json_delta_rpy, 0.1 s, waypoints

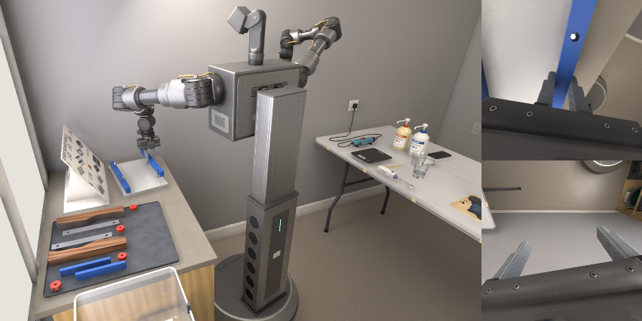R 365 -504 406, 0 0 -100, 0 100 0, 110. L 553 280 82, 0 1 -100, -10 -99 -1, 21. Base. Camera -939 873 869, 69 -57 -45, -62 -78 4

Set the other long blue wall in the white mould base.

{"right": {"position": {"x": -1.0, "y": 0.0, "z": -0.5}}, "left": {"position": {"x": -0.1, "y": -0.1, "z": -12.1}, "rotation": {"roll": 0.0, "pitch": 0.0, "yaw": 0.5}, "grip": 0.00}, "base": {"forward": 0.5, "left": 0.0, "turn_left": 0.0}}
